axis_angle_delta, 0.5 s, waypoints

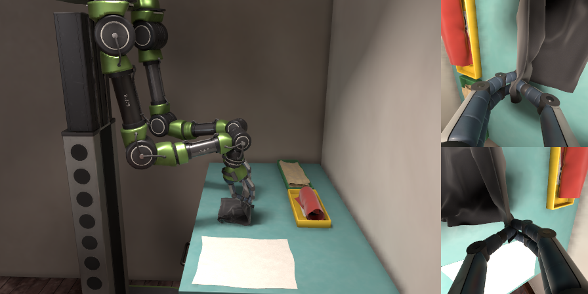R 497 -103 905, 44 0 -90, 90 0 44, 0, tips 0 -7 145, 12 2 147, -12 4 146. L 489 98 898, 45 0 -89, -89 0 -45, 0, tips 0 6 146, 12 -4 147, -12 -5 147. Base. Camera 469 -1394 1491, -6 96 -28, 100 6 -1

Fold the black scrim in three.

right position: 4.4 0.0 -4.5; rotation: -0.02 1.00 0.00 10.6; thumb: 0.0 2.2 -1.3; index: 0.0 -1.9 -1.0; middle: 0.0 -1.7 -0.9
left position: 4.1 0.0 -4.1; rotation: 0.01 1.00 0.00 10.9; gripper: 0.0; thumb: 0.0 -2.5 -1.5; index: 0.0 1.9 -1.0; middle: 0.0 1.9 -1.0
base: 0.0 0.0 0.0
